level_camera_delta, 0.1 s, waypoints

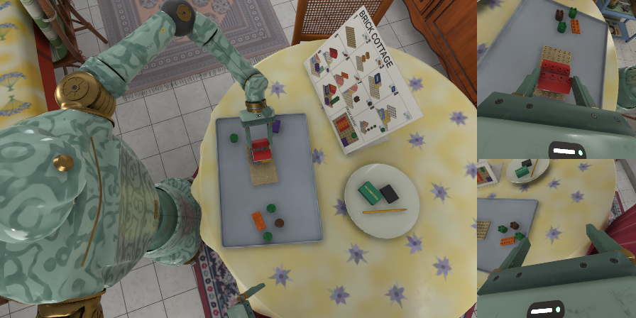R 93 874 -208, 70 64 30, 40 0 -92, 110. L 84 942 304, 14 66 -74, -98 -1 -19, 62. Base. Camera 1039, 1 97 25, 100 -1 0

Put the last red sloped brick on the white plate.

R499500499500500500500 L504505493500502499490 B501500500
